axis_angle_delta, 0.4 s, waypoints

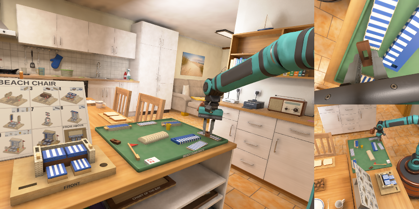R 595 -23 871, 0 0 -100, 44 90 0, 21. Base. Camera -127 427 1136, 95 -24 -18, -22 -97 9

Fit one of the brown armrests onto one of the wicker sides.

position: -4.7 15.8 4.0; rotation: 0.03 0.01 1.00 15.2; gripper: 0.0
base: 0.0 0.0 0.0
